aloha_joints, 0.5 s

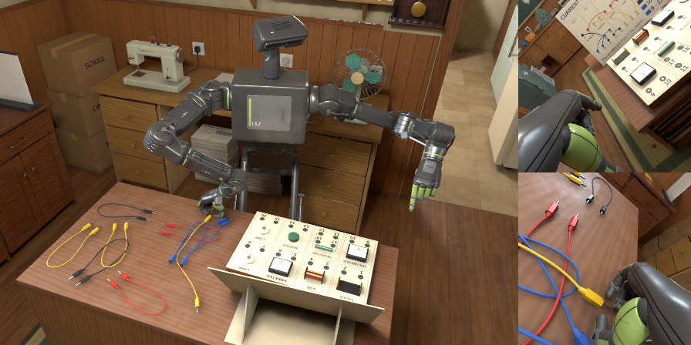R joints 87 27 -121 113 87 -97 -160, 319 -191 776, 0 0 -100, -36 -93 0, 12, tips 17 27 107, 17 66 108, 6 44 74, -10 40 66, -21 39 60. L joints -17 70 42 100 90 -82 -24, 381 503 968, 0 -1 -100, -92 39 0, 72, tips 15 12 123, 15 -106 124, 6 -44 74, -10 -40 66, -22 -39 60. Torso joints 381. Base. Camera 1494 65 1827, -81 -6 -58, -8 100 1
[-0.295, 1.221, 0.728, 1.753, 1.562, -1.435, -0.413, 0.75, 0.015, 0.012, 0.123, 0.015, -0.106, 0.124, 0.006, -0.044, 0.074, -0.010, -0.040, 0.066, -0.022, -0.039, 0.060, 1.517, 0.463, -2.107, 1.974, 1.517, -1.689, -2.793, 0.13, 0.017, 0.027, 0.107, 0.017, 0.066, 0.108, 0.006, 0.044, 0.074, -0.010, 0.040, 0.066, -0.021, 0.039, 0.060, 0.381, 0.000, 0.000, 0.000]

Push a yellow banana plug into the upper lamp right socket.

[-0.295, 1.222, 0.727, 1.752, 1.563, -1.435, -0.414, 0.75, 0.015, 0.012, 0.123, 0.015, -0.106, 0.124, 0.006, -0.043, 0.075, -0.010, -0.040, 0.066, -0.021, -0.039, 0.060, 1.519, 0.471, -2.108, 1.930, 1.508, -1.687, -2.846, 0.04, 0.017, 0.033, 0.106, 0.018, 0.058, 0.108, 0.006, 0.044, 0.075, -0.010, 0.041, 0.066, -0.021, 0.040, 0.060, 0.381, 0.000, 0.000, 0.000]
